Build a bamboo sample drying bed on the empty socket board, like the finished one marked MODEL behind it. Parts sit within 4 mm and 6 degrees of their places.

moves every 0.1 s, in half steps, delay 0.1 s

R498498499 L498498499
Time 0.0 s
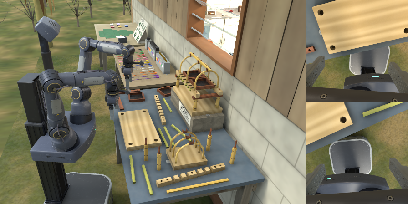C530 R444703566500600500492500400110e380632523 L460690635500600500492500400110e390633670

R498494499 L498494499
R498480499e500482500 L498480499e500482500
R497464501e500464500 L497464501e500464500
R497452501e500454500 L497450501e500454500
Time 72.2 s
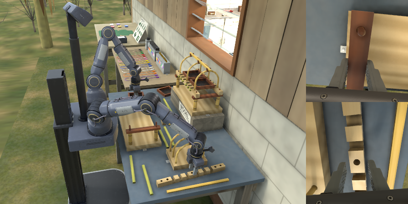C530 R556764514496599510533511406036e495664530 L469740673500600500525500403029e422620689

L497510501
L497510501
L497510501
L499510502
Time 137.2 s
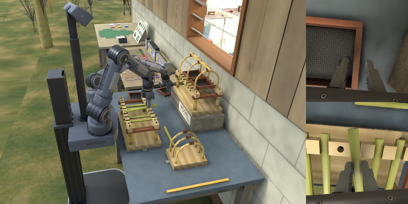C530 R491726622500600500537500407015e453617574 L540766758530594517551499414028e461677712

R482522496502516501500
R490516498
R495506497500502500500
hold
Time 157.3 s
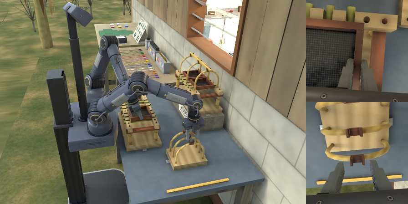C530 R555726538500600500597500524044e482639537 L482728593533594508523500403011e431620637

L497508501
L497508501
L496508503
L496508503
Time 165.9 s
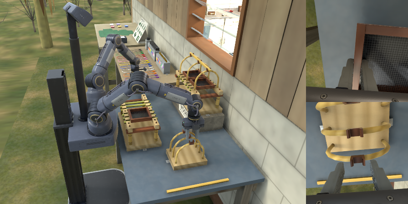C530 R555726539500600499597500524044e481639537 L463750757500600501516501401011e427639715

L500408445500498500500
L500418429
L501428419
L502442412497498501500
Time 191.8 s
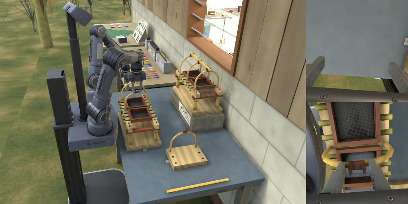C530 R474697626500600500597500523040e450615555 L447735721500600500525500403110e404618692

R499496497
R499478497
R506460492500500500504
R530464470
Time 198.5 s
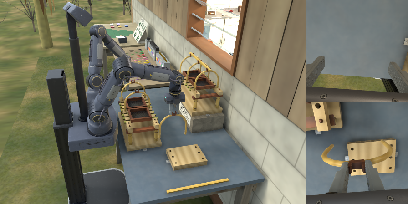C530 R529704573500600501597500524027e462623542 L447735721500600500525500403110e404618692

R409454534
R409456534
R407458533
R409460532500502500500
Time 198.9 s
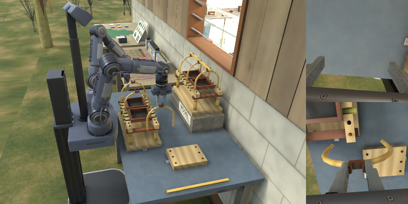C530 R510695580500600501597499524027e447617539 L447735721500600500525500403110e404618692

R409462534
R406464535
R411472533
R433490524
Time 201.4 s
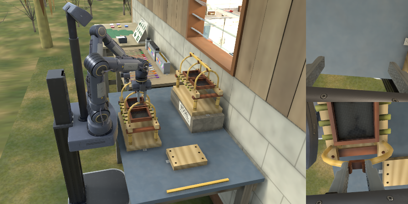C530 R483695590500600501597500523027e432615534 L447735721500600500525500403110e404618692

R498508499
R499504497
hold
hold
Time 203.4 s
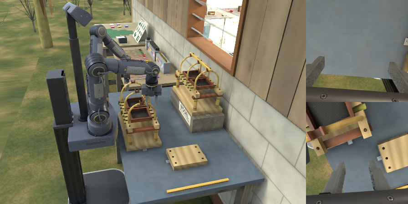C530 R500694572500600507600500493033e432615533 L447735721500600500525500403110e404618692

R560552433505532498500
R560556433505532498500
R559556435506532496500
R558556434506532496500
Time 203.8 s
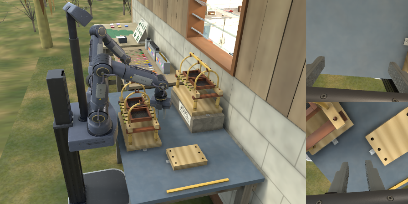C530 R513706558503599512595501469028e440616534 L447735721500600500525500403110e404618692

R558558434506532496500
R557558436506532496500
R559558435505532494500
R559558435505530494500
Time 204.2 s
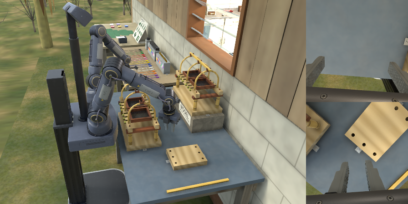C530 R526719544508598515585501448028e452620534 L447735721500600500525500403110e404618692

R558558434504532495500
R558558434504532495500
R559558437505532494500
R559558437503530493500
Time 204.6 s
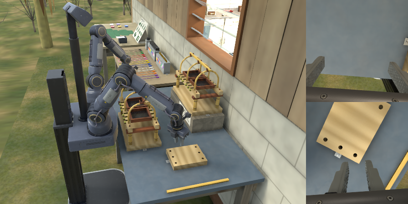C530 R539732531515598516571500429028e465628531 L447735721500600500525500403110e404618692

R559558437503530493500
R559558435503532493500
R559560435503532493500
R559560437503530493500
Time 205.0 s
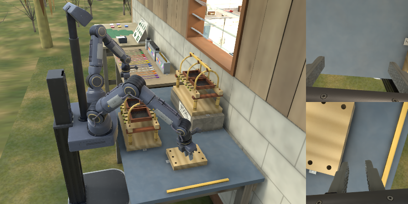C530 R552744517523596514553500415028e477639527 L447735721500600500525500403110e404618692

R558560439503530493500
R556560442501528494500
R554558446501526494500
R543548461501522494500
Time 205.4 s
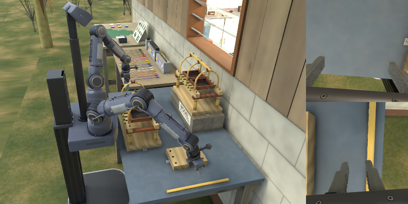C530 R564758504529595511534500406028e486655522 L447735721500600500525500403110e404618692

R530536474500514496500
R516518490499506497500
R504504497
hold
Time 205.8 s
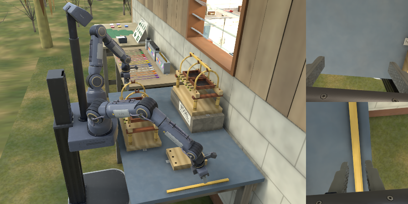C530 R570765499532594508525500403028e491666521 L447735721500600500525500403110e404618692

hold
hold
hold
R507512503501500498500
R514526504
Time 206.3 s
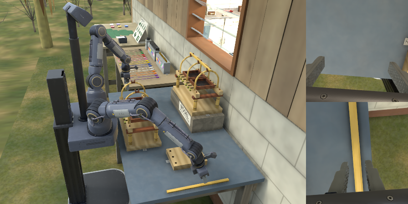C530 R570765499533594508525499403028e491666521 L447735721500600500525500403110e404618692

R514532504
R511528505
R509524504
R505518503
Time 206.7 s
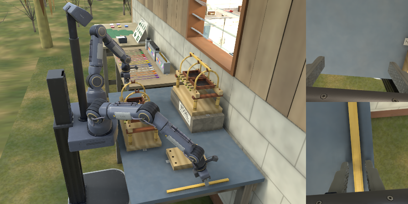C530 R574772500533594508525500403028e494672521 L447735721500600500525500403110e404618692

R502510501
hold
hold
R497498501501500498472
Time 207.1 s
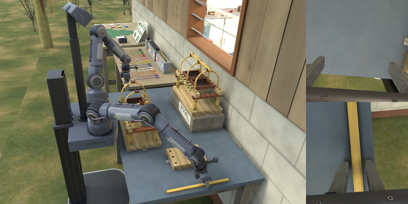C530 R574774500533594508525500403028e494675521 L447735721500600500525500403110e404618692

hold
hold
hold
hold
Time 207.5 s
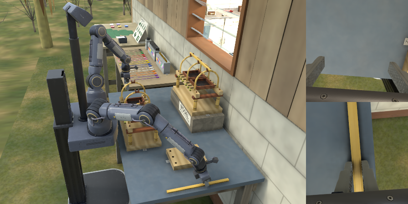C530 R574774500534594509525500403015e494675521 L447735721500600500525500403110e404618692

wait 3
R497474501e502484510
R496448503
R491420514500496500500
R481408526499492502500
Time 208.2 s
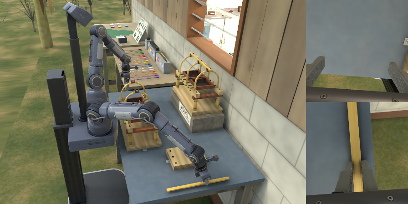C530 R574769500534594509525500403015e494671522 L447735721500600500525500403110e404617692

R470402539499488502500
R460408552502484501500
R454418560502480501500
R451424567500478500500
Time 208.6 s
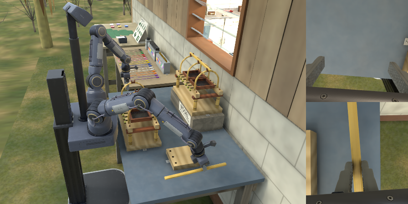C530 R569750508533594511533500406015e487653525 L447735721500600500525500403110e404617692

R448432573500478500500
R447438575502476501500
R444440576501474503500
R442444576499474502500
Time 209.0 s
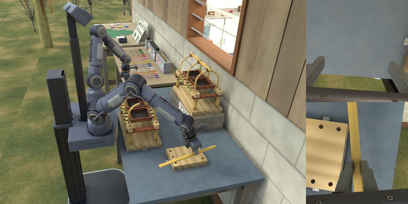C530 R558735523531594517548500412015e476637529 L447735721500600500525500403110e404617692

R440446580500474500500
R439448582500474500500
R440450580502474501500
R440454580502474501500
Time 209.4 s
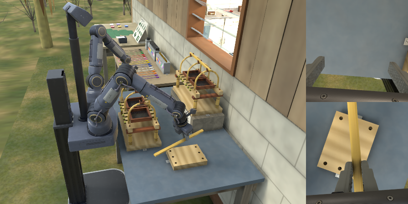C530 R546724540527594522564500423015e464626533 L447735721500600500525500403110e404618692

R439454582500474500500
R439456582500474500500
R437456581501472503500
R437456581501472503500
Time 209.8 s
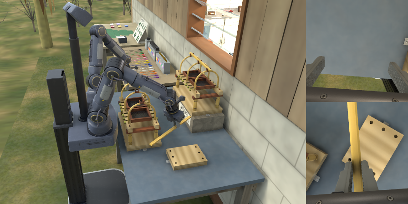C530 R533714557522594527577500436015e452620535 L447735721500600500525500403110e404618692

R438456579500474500500
R439456582500474500500
R437456581500474500500
R438458579502474501500
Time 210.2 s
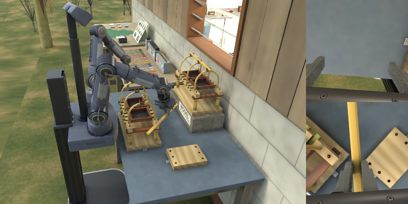C530 R520705574516594530588500453015e443617535 L447735721500600500525500403110e404618692

R438456579502474501500
R438456579502474501500
R437458581500472500500
R437458583500472500500
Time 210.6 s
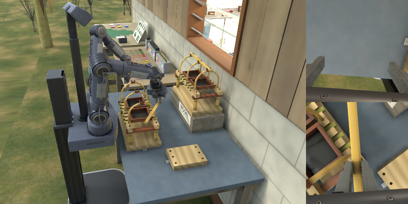C530 R507696591510594533596500471015e437615535 L447735721500600500525500403110e404618692

R437460581500474500500
R437460581502474501500
R435464582502472501500
R436468580502472501500
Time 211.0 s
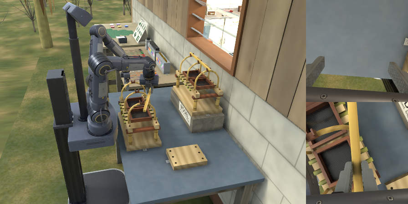C530 R494688609503594534600500490015e437615536 L447735721500600500525500403110e404618692

R435474582500472500500
R434482584500472500500
R435500582500472500500
R441520574502474501500
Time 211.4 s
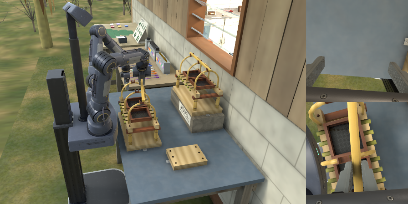C530 R480682627496594534599500511015e442615541 L447735721500600500525500403110e404618692

R460536547502484501500
R481540517502494501500
R493526501
hold
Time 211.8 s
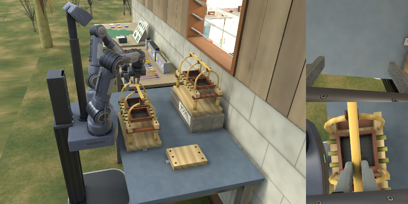C530 R471689638491594533597501523015e448615548 L447736721500600500525500403110e404618692

hold
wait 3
R500498496
hold
R499500497
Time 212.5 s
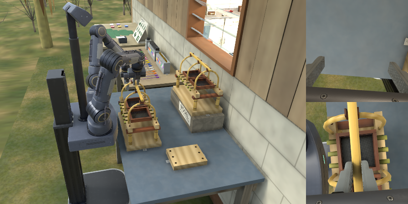C530 R471690638491594534597501523015e448615548 L447735721500600500525500403110e404618692

hold
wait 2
R497502496500498500500
R495506497500496500500
R495508497
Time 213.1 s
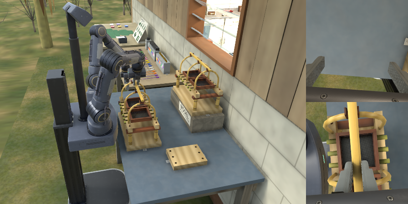C530 R471691637491594534597501524015e448615548 L447735721500600500525500403110e404618692

R497510496
R499510497
R499510497
R498510499
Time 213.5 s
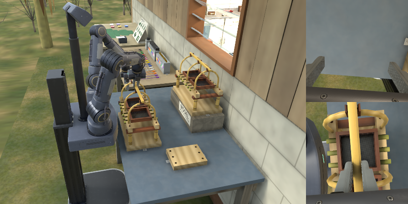C530 R471693637491594534597501525015e449615548 L447735721500600500525500403110e404618692

R496510498
R496510498
R499510497
hold
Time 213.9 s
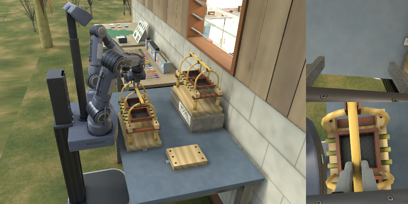C530 R471695638491594534597501525015e449615548 L447735721500600500525500403110e404618692

hold
hold
R499498497
hold
hold
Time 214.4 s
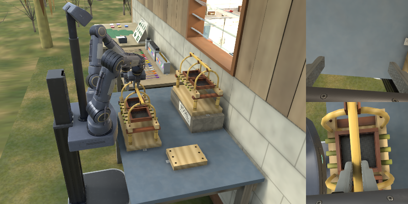C530 R471695637491594534597501525015e449615548 L447736721500600500525500403110e405618692

hold
R496500498500500500511
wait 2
R497502496
R497500496501500498500
hold
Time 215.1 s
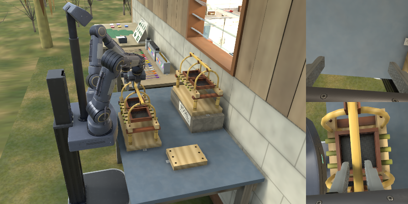C530 R471696637490594534597501525026e449615549 L447735721500600500525500403110e404618692

hold
hold
hold
R499482497
R499460493498500499500
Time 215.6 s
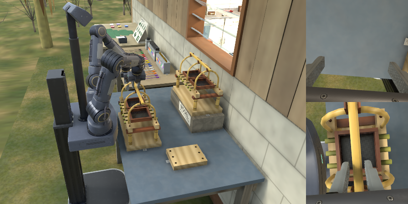C530 R471696637491594534597500525026e449615548 L447735721500600500525500403110e404618692

R503440470494500499500
R508432440488500497540
R512430419483500494540
R512432408478500494540
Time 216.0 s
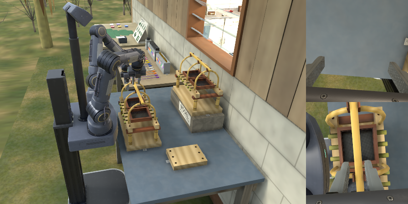C530 R472685631492595530597500525026e444615544 L447735721500600500525500403110e404618692

R514438405478500496540
R515440403478500494540
R515444403478500494540
R515446403478500494540
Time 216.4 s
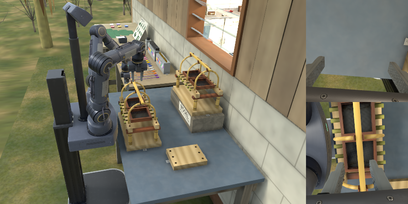C530 R475671612496599515597500525050e435615537 L447735721500600500525500403110e404618692

R511462415480500495540
R508484437484500497540
R505498462490500498540
R501500485496500498527
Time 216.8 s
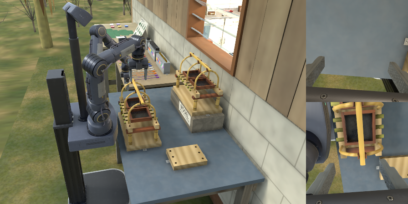C530 R478663595500600502597500525082e430615533 L447735721500600500525500403110e404618692

R498500495498500499500
hold
hold
hold
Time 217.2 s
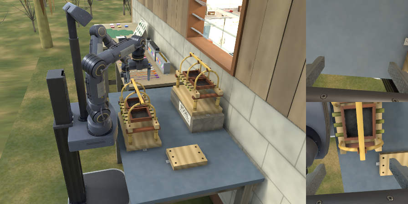C530 R479663593500600500597500525109e430615533 L447735721500600500525500403110e404618692

hold
hold
R497500501
hold
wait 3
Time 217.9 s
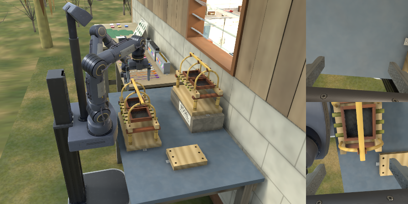C530 R478663593500600500597500525109e430615533 L447735721500600500525500403110e404618692

hold
hold
hold
hold
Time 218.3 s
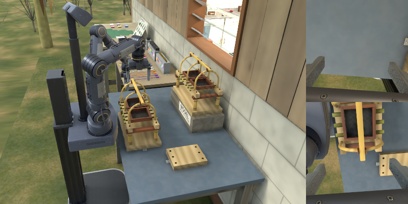C530 R478663593500600500597500525109e430615533 L447735721500600500525500403110e404618692

hold
hold
hold
hold
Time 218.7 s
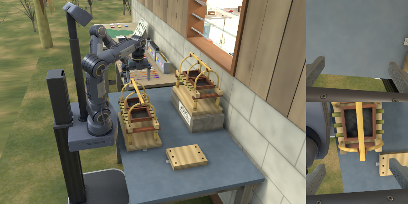C530 R478663593500600500597500525109e430615533 L447735721500600500525500403110e404618692

done
